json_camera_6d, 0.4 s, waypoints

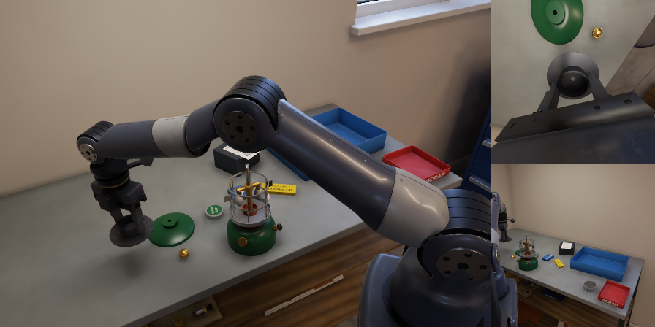R -272 141 825, 7 82 57, 90 20 -40, 54. Base. Camera 710, -6 -82 -57
{"arm": {"position": [-0.272, 0.141, 0.825], "rotation": [0.438, -0.537, 0.721, 0.896, 0.201, -0.395], "gripper": 0.054}, "base": [0.000, 0.000, 0.000]}

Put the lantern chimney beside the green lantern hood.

{"arm": {"position": [-0.293, 0.218, 0.871], "rotation": [0.449, -0.532, 0.718, 0.892, 0.213, -0.399], "gripper": 0.049}, "base": [0.000, 0.000, 0.000]}
